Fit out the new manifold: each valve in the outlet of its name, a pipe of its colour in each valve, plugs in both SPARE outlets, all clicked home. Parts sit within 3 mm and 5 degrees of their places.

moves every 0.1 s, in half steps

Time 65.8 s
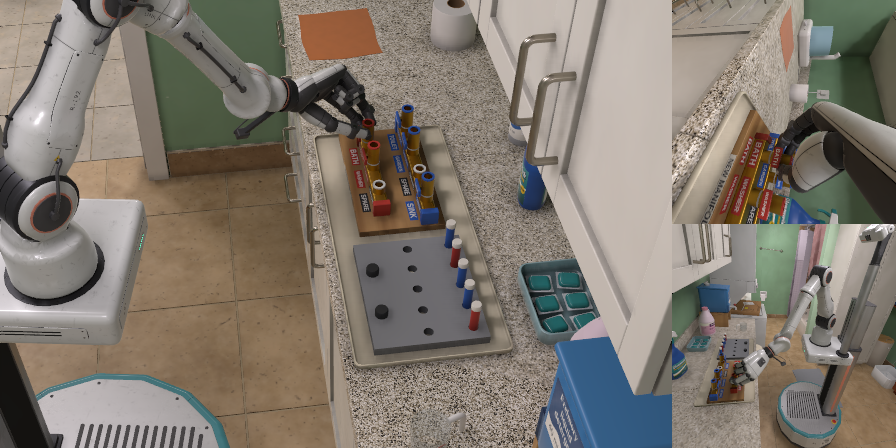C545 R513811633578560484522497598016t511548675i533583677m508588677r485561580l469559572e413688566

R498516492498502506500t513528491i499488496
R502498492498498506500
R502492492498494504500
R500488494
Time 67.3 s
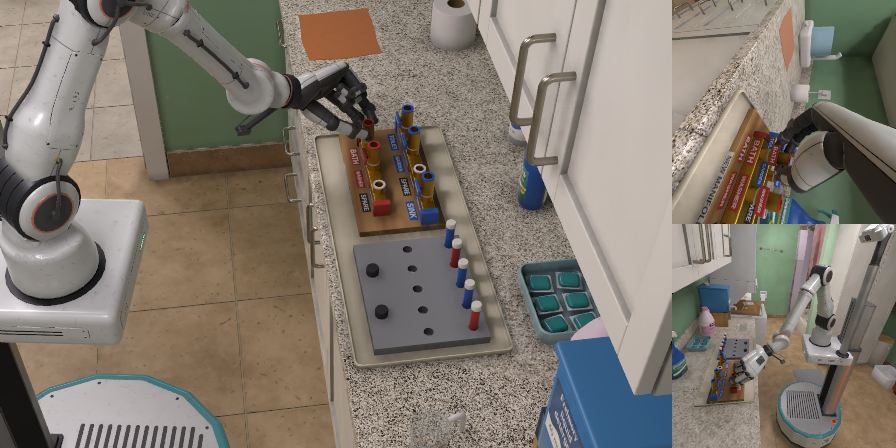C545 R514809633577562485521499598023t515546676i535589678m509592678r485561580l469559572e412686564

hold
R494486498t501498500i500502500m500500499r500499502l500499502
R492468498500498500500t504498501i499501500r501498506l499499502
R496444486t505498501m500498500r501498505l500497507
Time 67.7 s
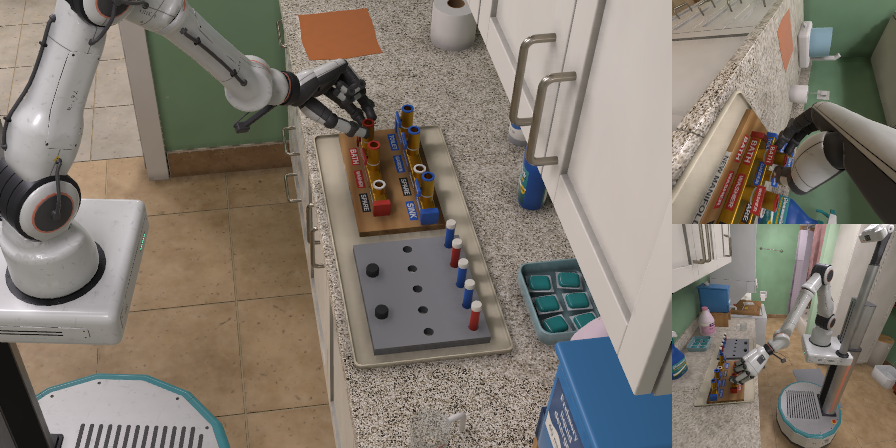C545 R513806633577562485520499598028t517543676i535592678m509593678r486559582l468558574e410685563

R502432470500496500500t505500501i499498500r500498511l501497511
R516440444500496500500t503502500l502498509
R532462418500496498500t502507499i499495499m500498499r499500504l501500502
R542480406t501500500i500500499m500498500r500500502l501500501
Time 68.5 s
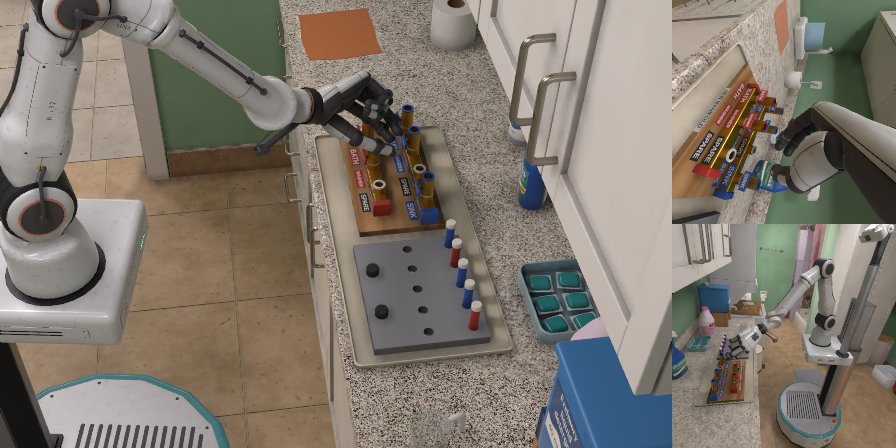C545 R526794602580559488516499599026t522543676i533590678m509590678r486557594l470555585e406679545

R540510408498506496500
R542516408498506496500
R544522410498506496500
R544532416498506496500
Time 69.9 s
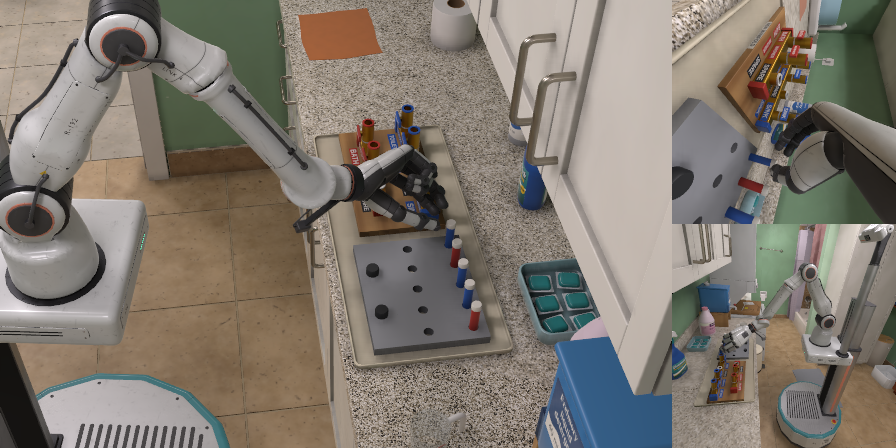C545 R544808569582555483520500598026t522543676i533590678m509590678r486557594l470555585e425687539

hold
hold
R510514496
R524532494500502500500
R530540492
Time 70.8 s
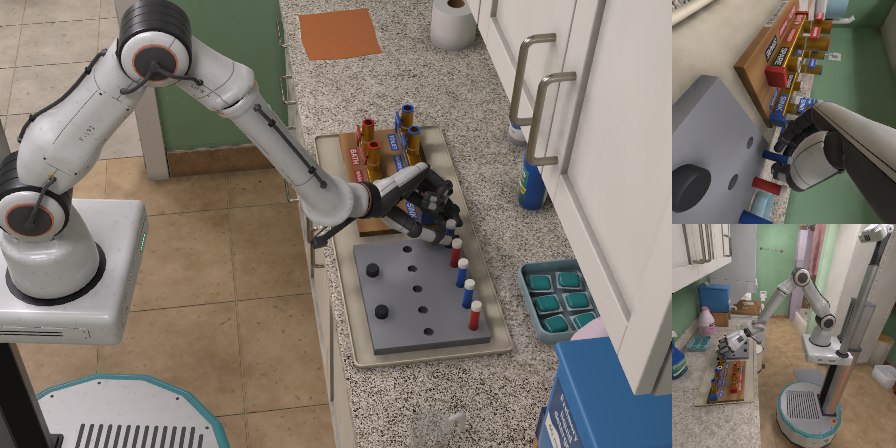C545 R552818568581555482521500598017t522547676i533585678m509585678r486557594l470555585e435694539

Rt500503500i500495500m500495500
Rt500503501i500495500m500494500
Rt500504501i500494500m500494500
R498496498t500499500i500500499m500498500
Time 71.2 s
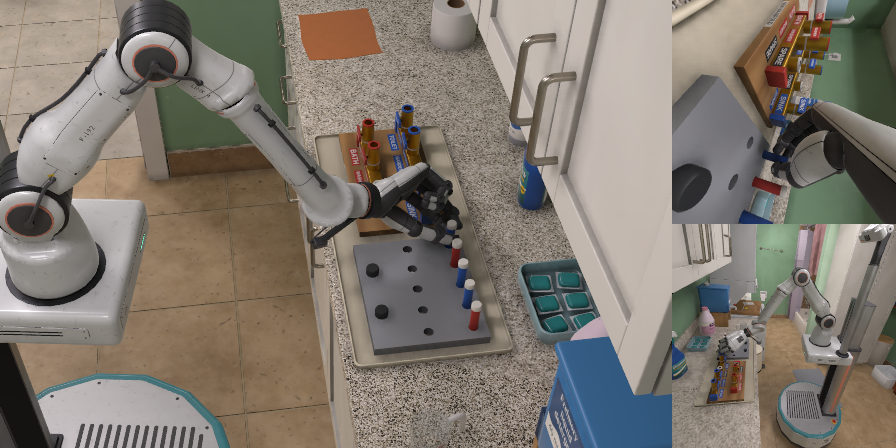C545 R552818568581555482521500598011t522547678i534580679m509579679r486557594l470555585e435694539

R498482498t501510497i499495498m500496498r500500498l500500499
R498460500t502520493i498491496m499493495r500500496l501500496
R496430510t502527491i497487496m499489494r500500496
R492410522t502525491r500500496l501501496
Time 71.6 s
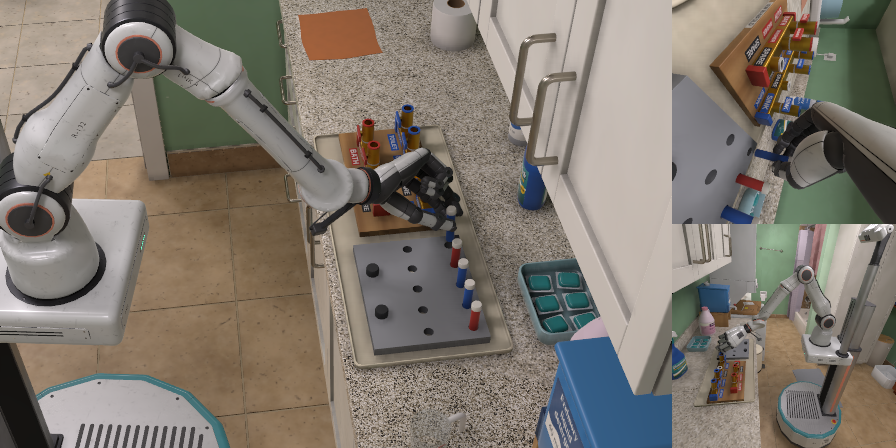C545 R552807569582555482521500598008t522550676i533580678m509578678r486557590l470555581e430690539

R488408544i498487495r500500496l501501496
R484418564500500502500r500500496
R480434582r500501496l500501497
R478444590500500502500r499501496l500501497
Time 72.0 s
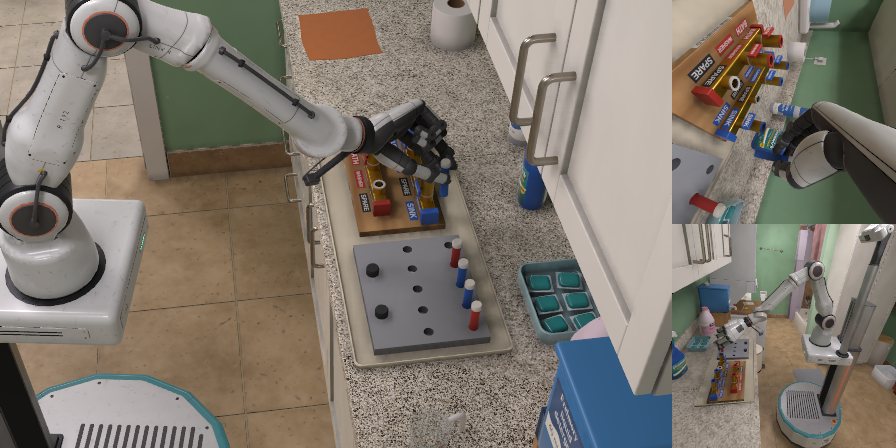C545 R548791584581556482521500598007t522550676i534580678m509579678r486558585l470557577e418683542

R475456596
R473466600502500502500r499501497l500501497
R471478602
R473484602500498502500
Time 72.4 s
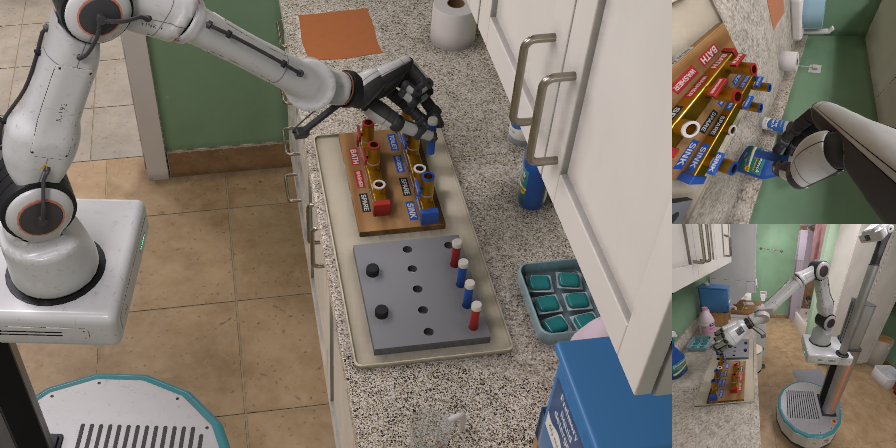C545 R543785606580558482522501598007t522550676i534580678m509579678r486558581l469558573e413682548

R471494602r500502498l500501499
R474502596
R478514576502500500500
R484524552
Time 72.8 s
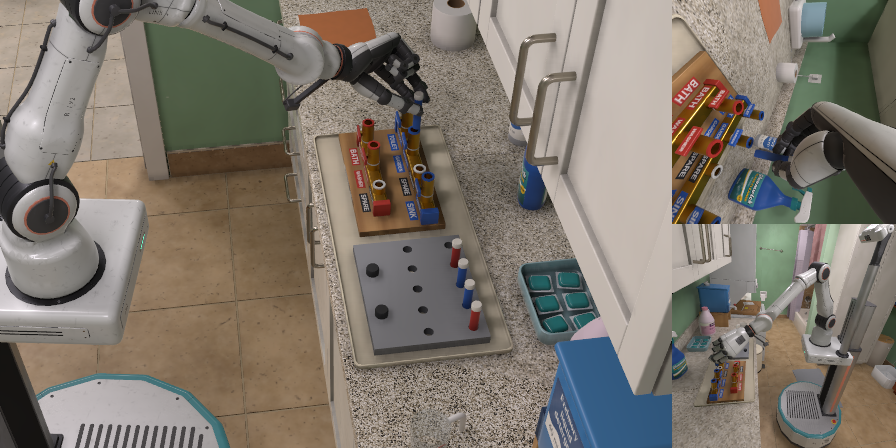C545 R538787625579559482522501598007t522550676i534580678m509579678r486560580l469559573e414684556

R492520526
R496512508
hold
hold
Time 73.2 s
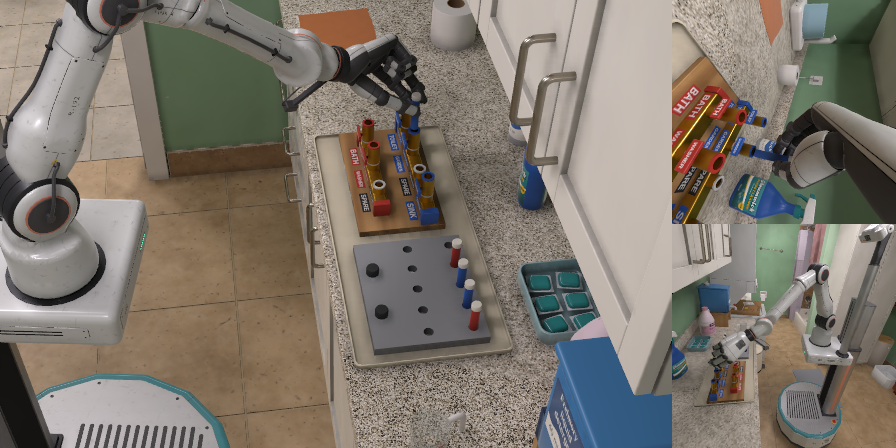C545 R538790628579558482522501598007t522550676i534580678m509579678r486560580l469559573e415686559

hold
hold
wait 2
R500500498
R500504500
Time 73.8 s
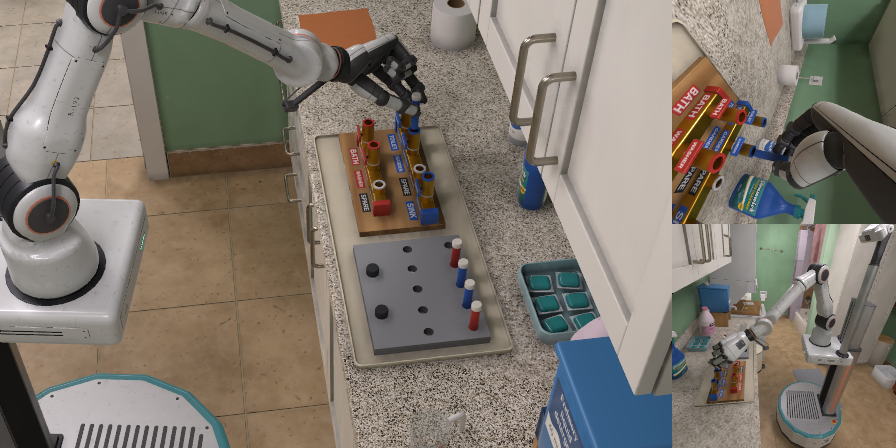C545 R538790628579558482521501598007t522550676i534580678m509579678r486560580l469559573e416686559

R500512500
R498514500
R498508498
hold
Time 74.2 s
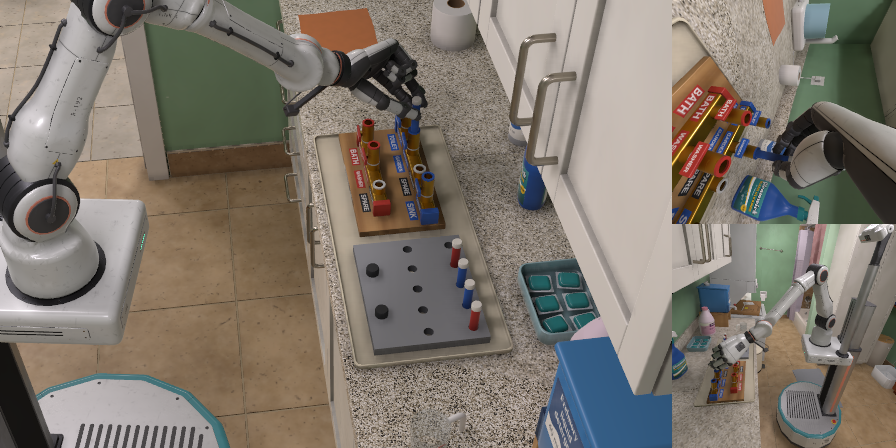C545 R538793628579558482521501598007t522550676i534580678m509579678r486560580l469559573e417687560

hold
R498508494504500500500t504529489i496484494m499486493r500501500
R498516492508500500500t505540482i495479491m498481490
R498522492t506542481i495478491m498480490
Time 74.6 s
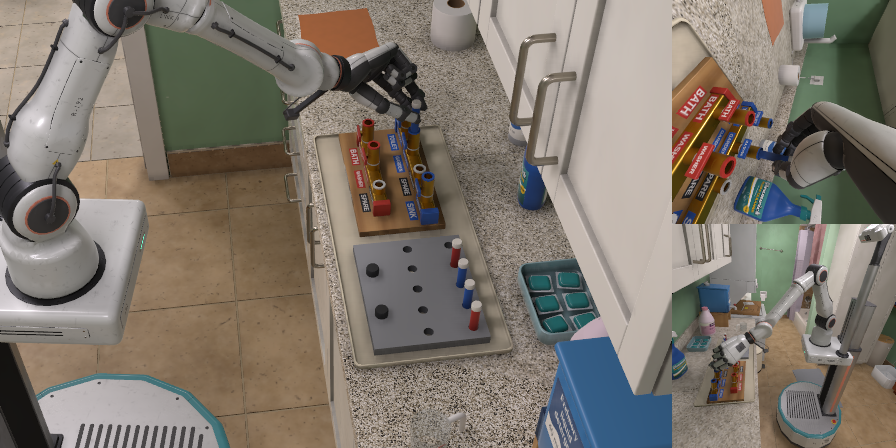C545 R538795628579559484521498598007t522551676i534580678m508578678r486560580l469559573e418687560

R498524494i495477490m499480489
R496530494502500500500i495476490
R496538492
R498540490t506542481i495478491r499501499
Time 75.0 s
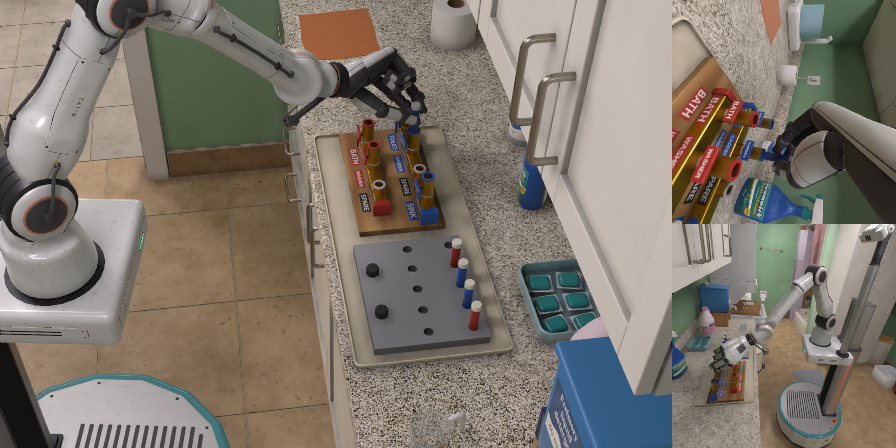C545 R538796628581558486521495598006t520551676i535579678m508578678r486561580l469559573e419688560

hold
R498526492
R498510494
R500500496496500504500
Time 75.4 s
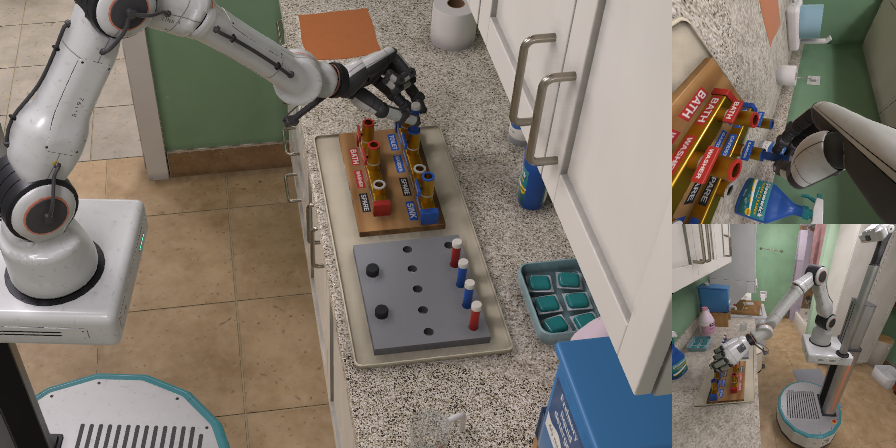C545 R538796628580558486521495598006t520552676i536579678m508578678r485561579l469559572e419688560

R500492498
R498492498
hold
hold
R500492498
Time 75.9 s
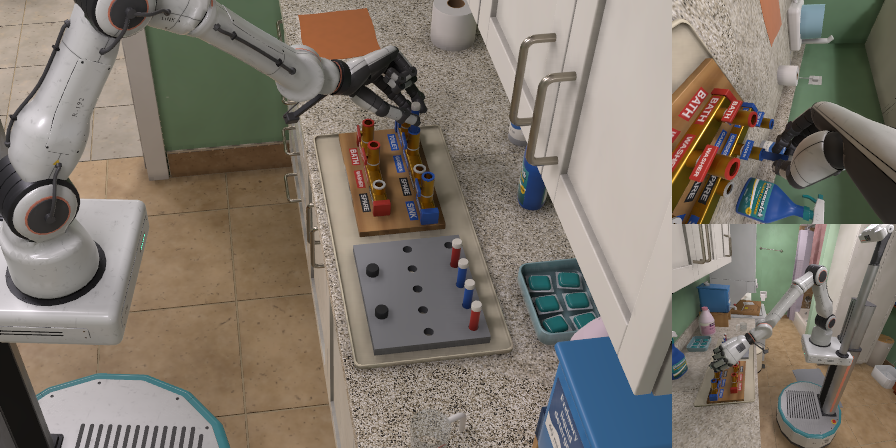C545 R538796628579559485521496598006t521551676i536580678m508578678r485561579l469559572e418687560

R500490498
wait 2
R498494498t501522492i496489496m500490495
R498496498t499500500i500499500m500499500
Rt500499500i500501500m500501500
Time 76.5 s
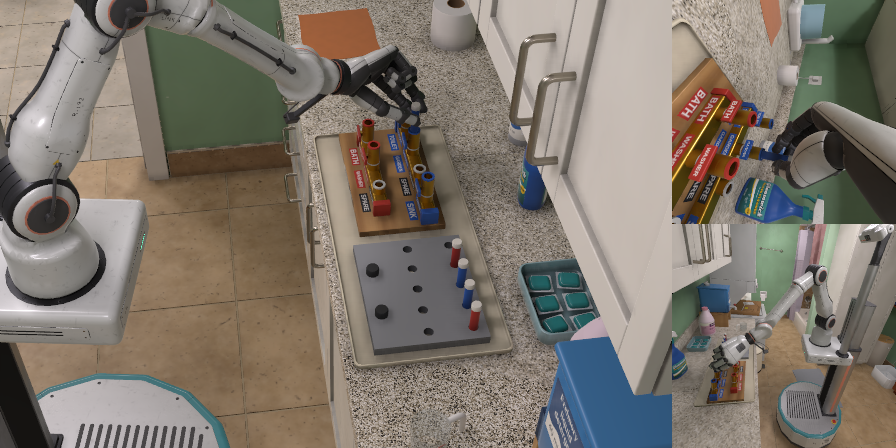C545 R538795628579559485521496598009t522549677i536581679m509579679r485561579l469559572e418687560

Rt500499500i500501500m499501500
Rt500499499i500502499m500502499
Rt500499499i500502499m500503499
Rt499493500i500509500m500510500r500498505l501498503
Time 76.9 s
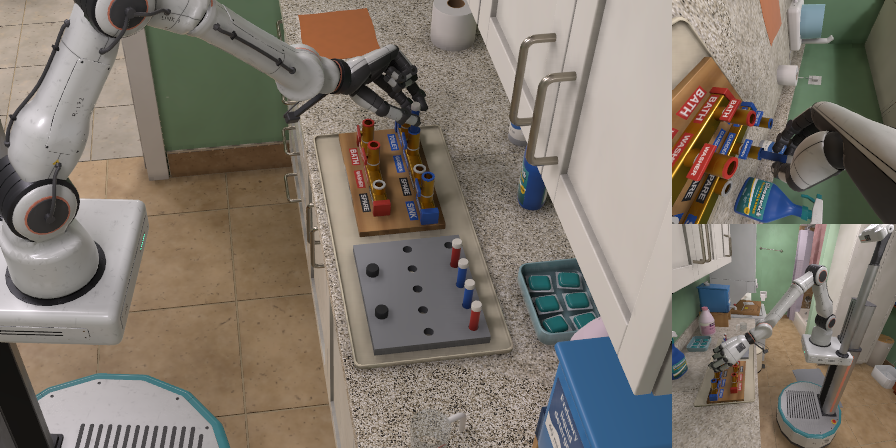C545 R538795628579559485521496598014t522547676i536584678m509582678r485561580l469559573e418687560

Ri498508500m500509500l501497505
R496502498t500496500i498505500r500497509l501498508
R496502498r500499506l500499505
R496500498t500501500r500501505l501500502
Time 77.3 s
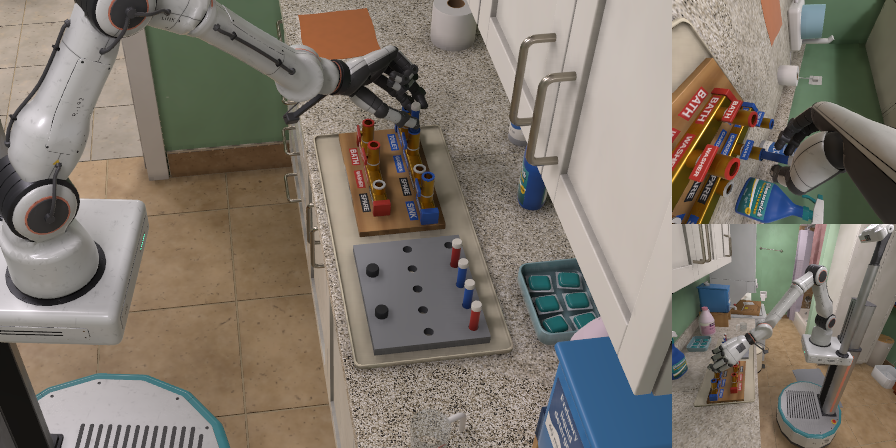C545 R538796628579559485521497598026t522542676i534591678m509590678r486558589l469556581e418688560

Rr500500503l501500502
Rr500500503l501500502
Ri499499500l500500502
R492490498r500499502l500500502
R480476500
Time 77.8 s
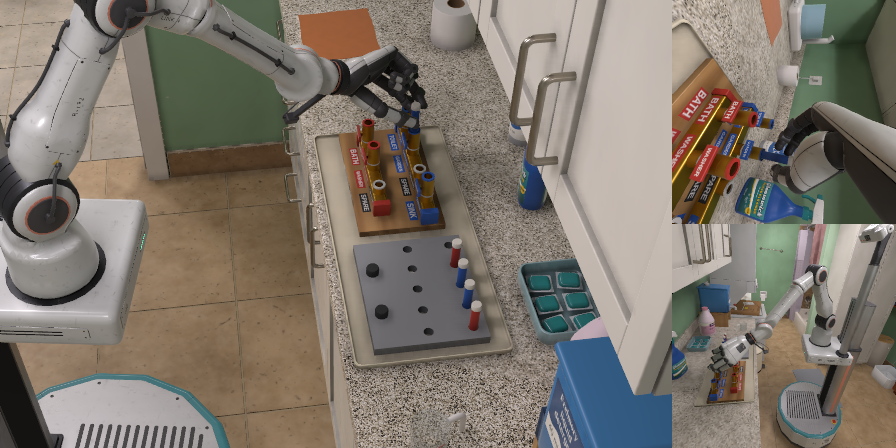C545 R537795628579559485521497598026t521543676i534590678m509590678r486558593l469556583e418687559

R472456498
R468434492l501499501
R476434466
R494458426
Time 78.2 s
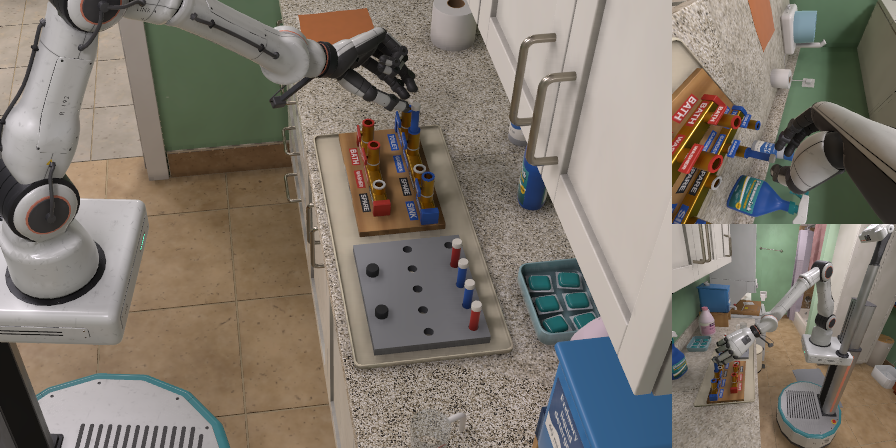C545 R532783625580558485521496598025t521543676i533590678m509590678r486557594l470555585e409681554

R513488396498500500500
R519508388
R519520388498502498500
R519526394498502498500
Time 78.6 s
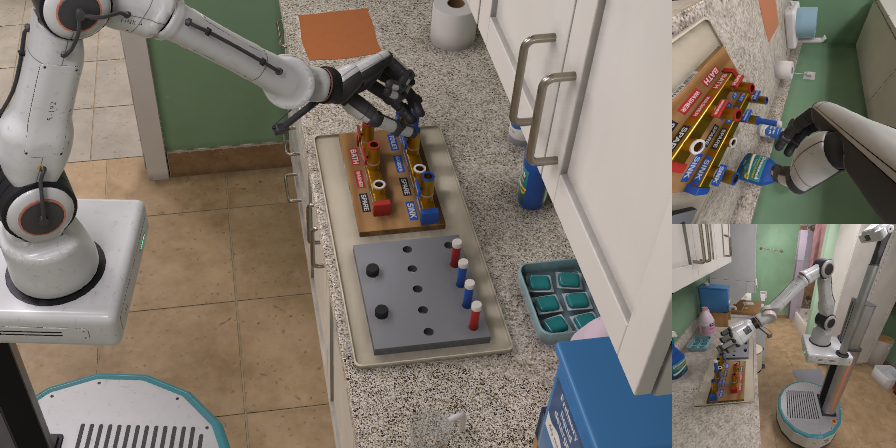C545 R535784603580558485520497598025t521543676i533590678m509590678r486557594l470555585e407679546

R519530392496502498500
R519532394496502498500
R519538396496502498500
R519542398
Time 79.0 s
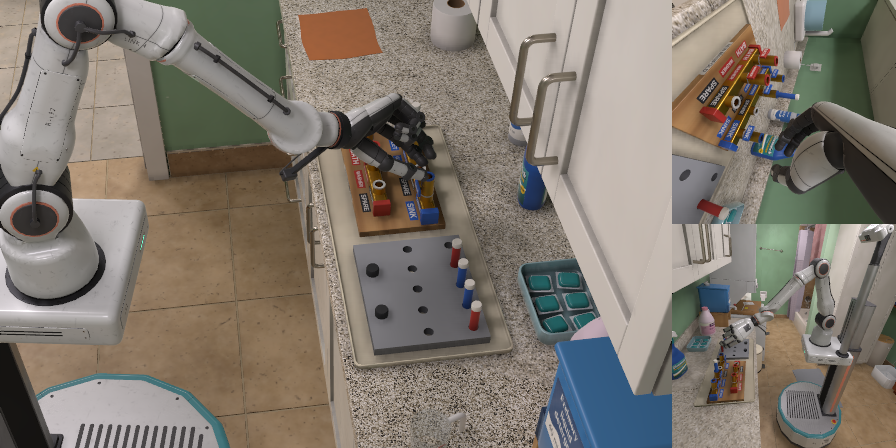C545 R539791580581556484520499598025t521543676i533590678m509590678r486557594l470555585e411680540

R519546402498502498500
R521550406498502498500
R520554420
R518550444
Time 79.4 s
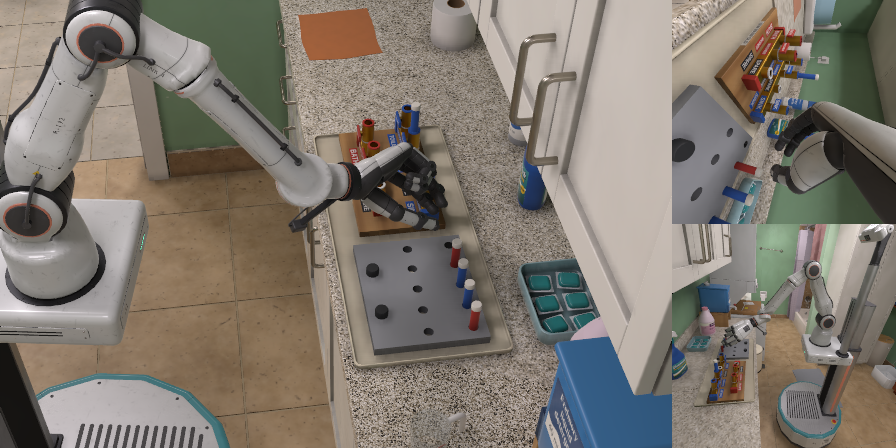C545 R544803561581556483521499598025t521543676i533590678m509590678r486557594l470555585e421684535

R512538468
R506520488498500498500
R502506496
R500500500
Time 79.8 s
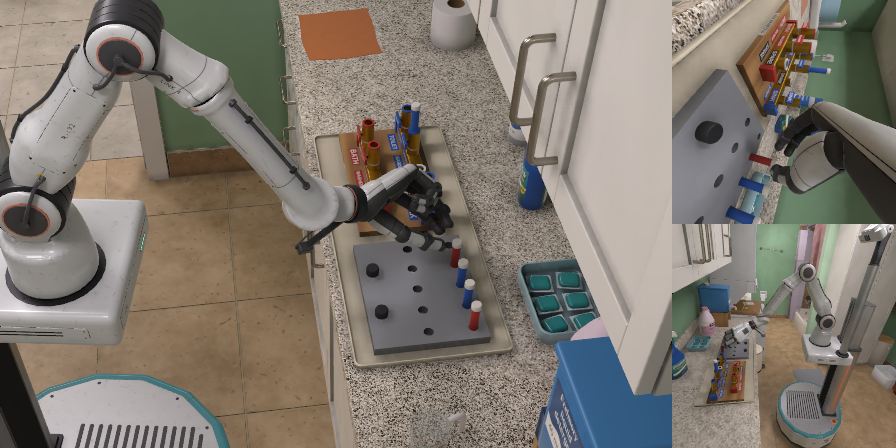C545 R546808557582555483520500598025t521543676i533590678m509590678r486557594l470555585e426687533

hold
hold
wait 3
R498496500
hold
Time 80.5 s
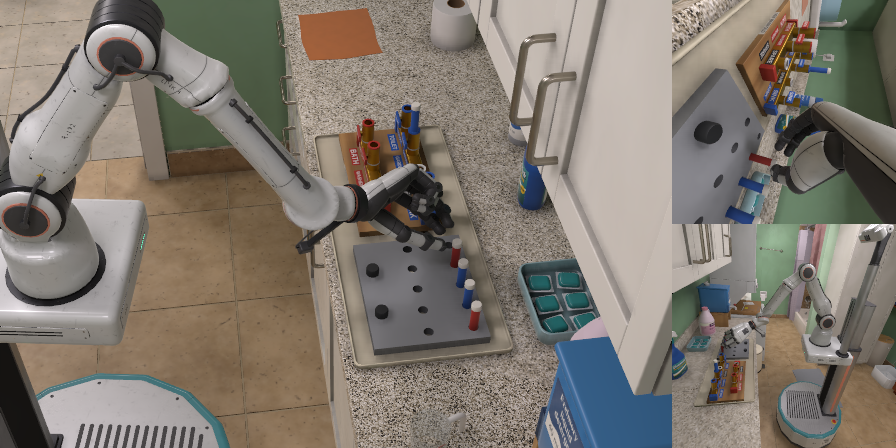C545 R546808557582555483521500598025t521543676i533590678m509590678r486557594l470555585e426687534

R498496500
hold
hold
R498498498
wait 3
R510514496
R524532492
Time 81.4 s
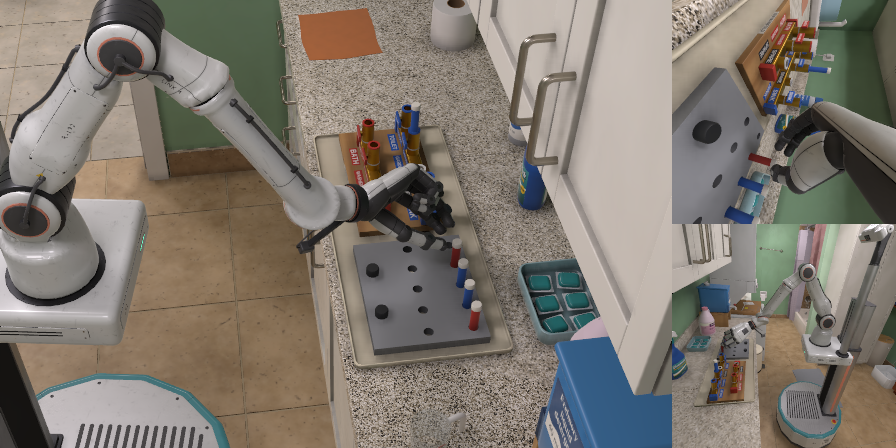C545 R547809557582555483521500598025t521543676i533590678m509590678r486557594l470555585e428688533

R532540492
R528534492t500502500i500498500m500498500
R518524494t500504500i500496500m500496500
R508510496i500495500m500496500
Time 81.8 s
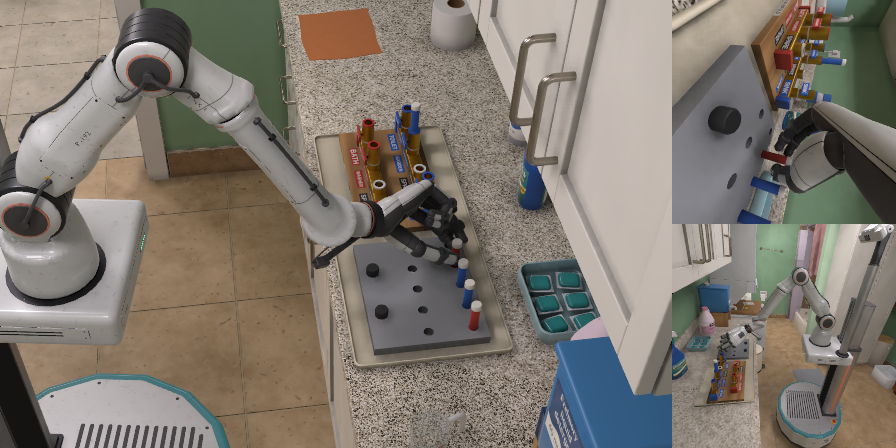C545 R553817556582555483521500598021t522545676i533588678m508588678r486557594l470555585e436694533

Rt500503500i500495500m500495500
Rt500503500i500495500m500496500
Rt500503500i500495500m500495500
Rt500503500i500495500m500495500
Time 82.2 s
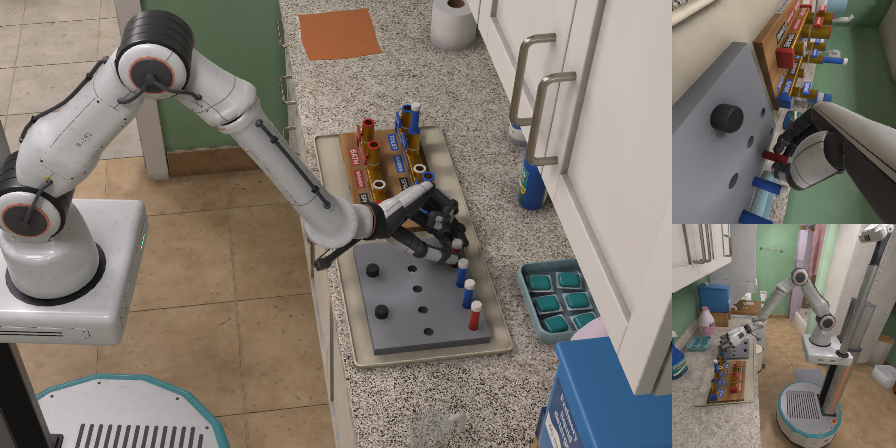C545 R554818555582555483521500598013t522548676i534582678m508582678r486557594l470555585e436695533

R498496498t500499500i500500499m500495500
R498482498i500501499m500499500
R496462502t501510497i499494498m500497498r500500499l500501499
R482442526t501521494i498489497m500494496r500500496l501501496
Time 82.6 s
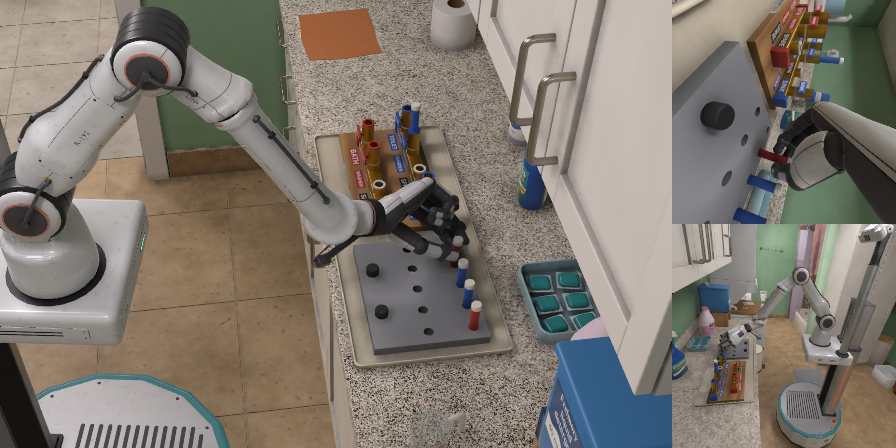C545 R554814556582555483521500598011t522548676i534581678m509579678r486557593l470555584e434693533

R468434552t502526491i497486496m500490495
R456438572500502502500t502524492r500500496l501501496
R450446582r500500496l501501496
R446454586500500502500r500501496
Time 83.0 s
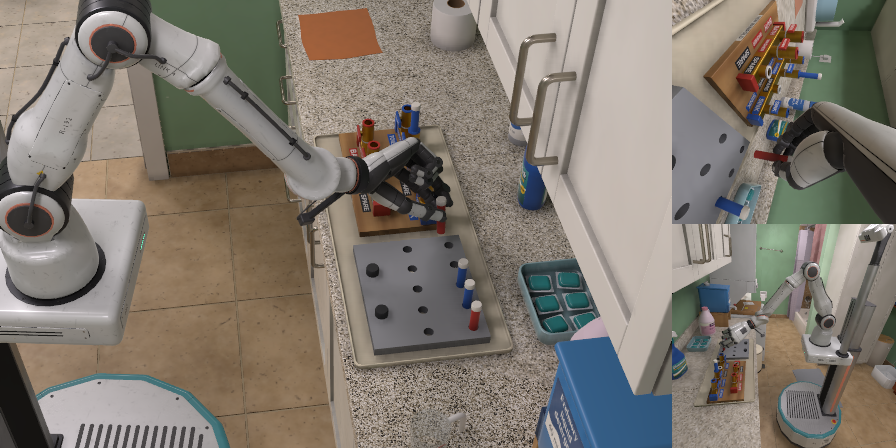C545 R545801570581555482522500598008t521550676i533580678m509579677r486557588l470557579e421684538

R446458586500498502500r500501496l500501497
R446460590500498502500r500501496l500501497
R446462590500500504500
R444466590t503523492r500501496l500501497
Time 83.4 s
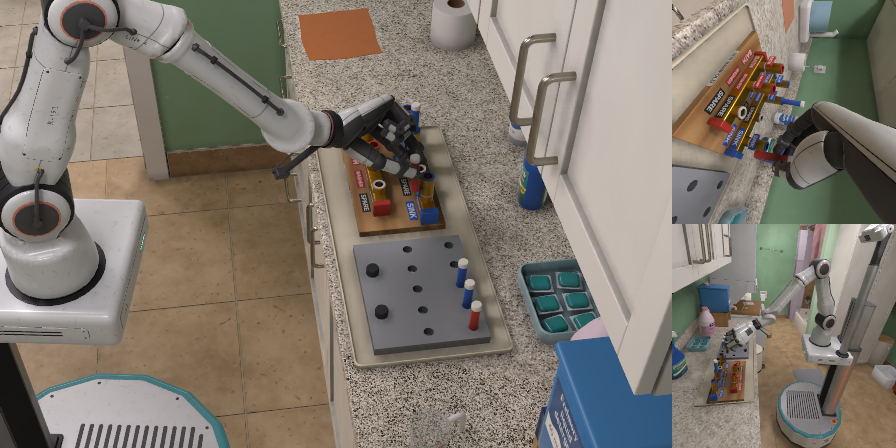C545 R534793589580557482522501598008t521550676i533580678m509579677r486558583l470558575e409679543

R444468588
R444474588502498502500
R444480590r499502499l500501499
R454494572
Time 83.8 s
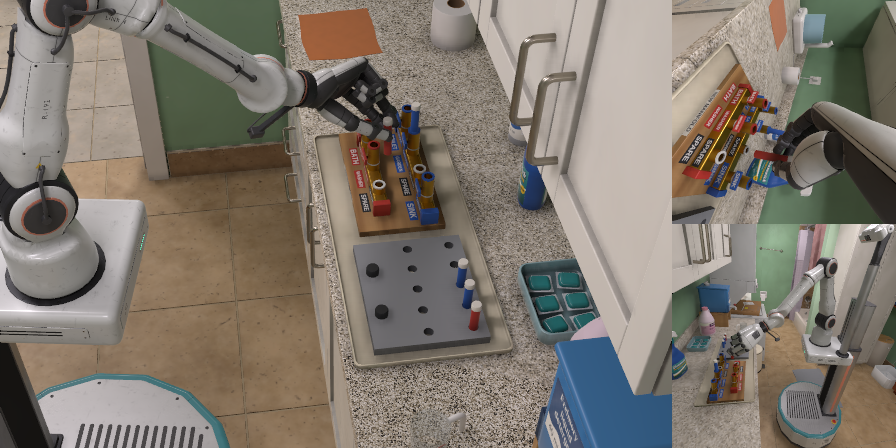C545 R522788609579558482521501598008t521550676i533580678m509579677r486559580l469559573e401677546

R466506552
R484512526
R494510506
hold
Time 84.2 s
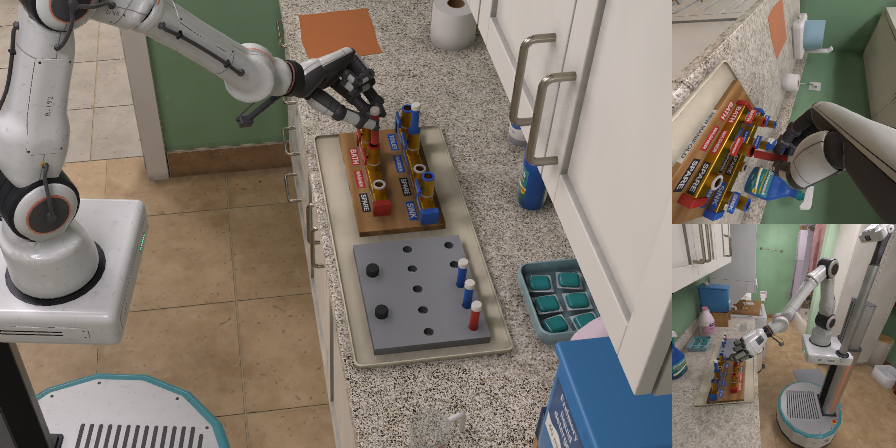C545 R517790616579558482521501598008t521550676i533580678m509579677r486560580l469560572e401678549

hold
R500498498
hold
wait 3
R500498496
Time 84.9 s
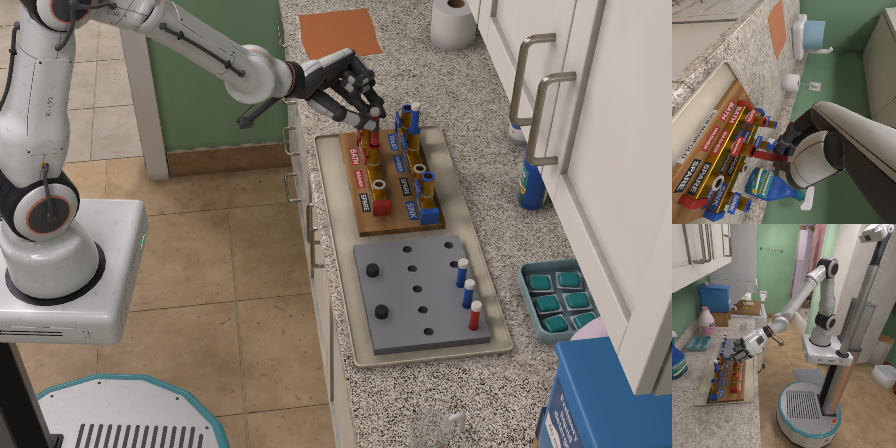C545 R517790616579558483521500598008t521550676i533580678m509579677r486560580l469560572e401678549

hold
hold
Ri498486494r500501499
hold
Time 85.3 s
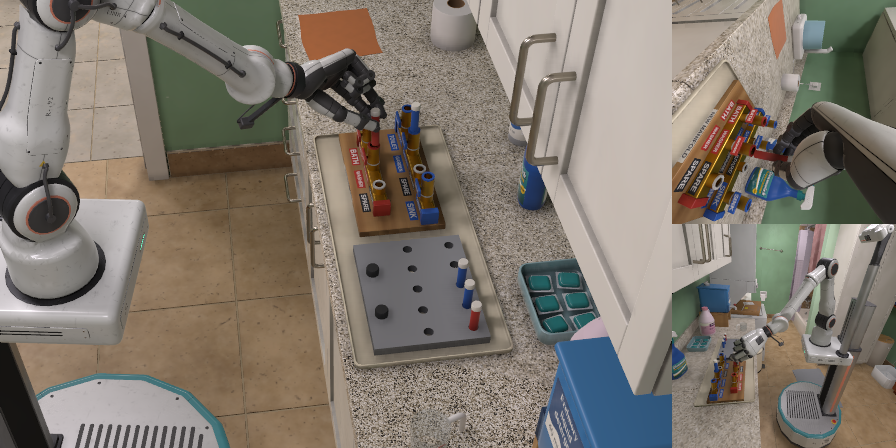C545 R518790616579558483521500598008t521550676i534580678m509579677r486560580l469560572e401678549

hold
hold
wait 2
R498500500502500500500
R496502502506500500500
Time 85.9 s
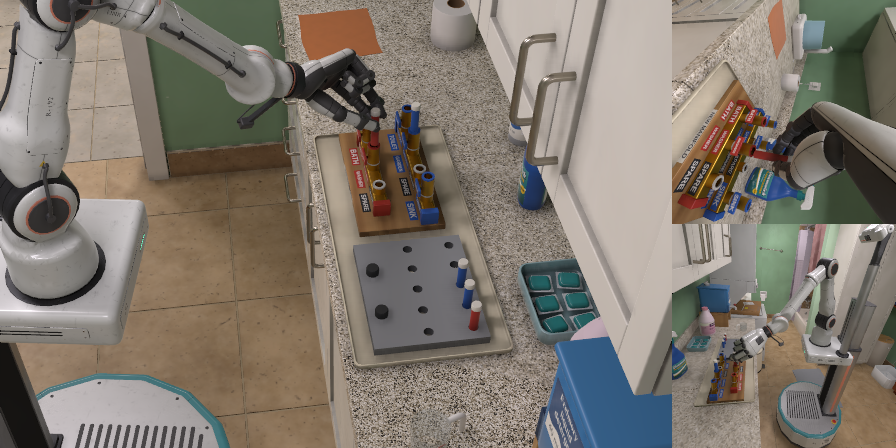C545 R517790616579558483521500598007t521550676i534579678m510579677r486561579l469560572e401678549

R496504502
R498506498
R500508498
R500510498
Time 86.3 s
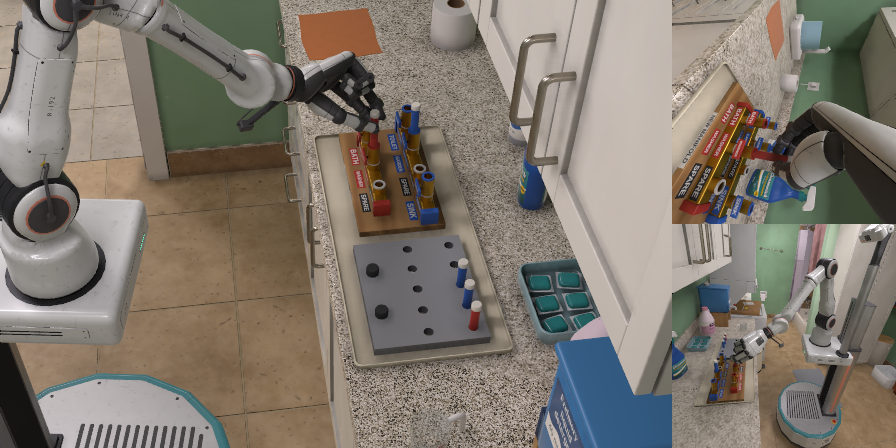C545 R517792617579559484521498598007t521550676i534579678m510579677r486561579l469560572e402678550

R498506498
Rt504523492
hold
hold
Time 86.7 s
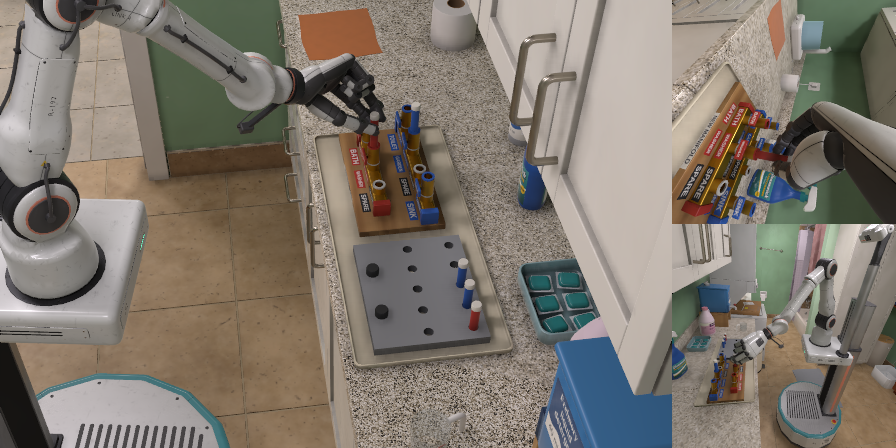C545 R517793617579559484521498598008t522550676i534579678m510579677r486561579l469560572e403679550

R500506494504500500500t504527490i496484494m498488494
R500516492508500502500t506539483i495479491m498482491
R498524492508500502500t506540482i495478490
R498524494t506541482i495477490m499482491
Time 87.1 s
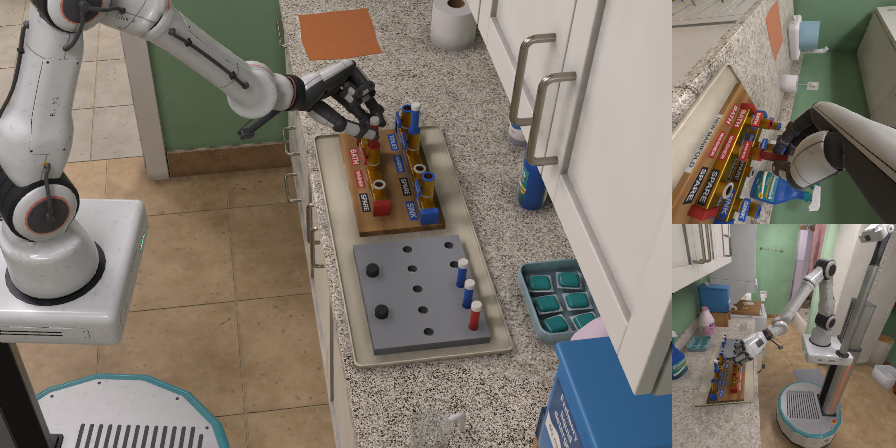C545 R517795616579560487521494598006t521551676i535579678m509579677r486561579l469560572e405679551

R496530492i494477490
R496540490
R498540490t506541481i494479491m498480489
hold
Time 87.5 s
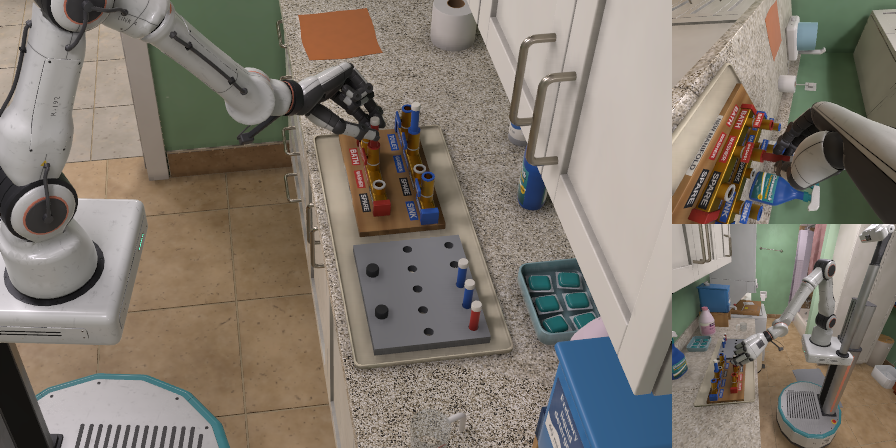C545 R517796616580558488520492598006t517552675i533578677m509580678r486561579l469560572e406680552

R500522492
R502506494
R502494496
R502484498
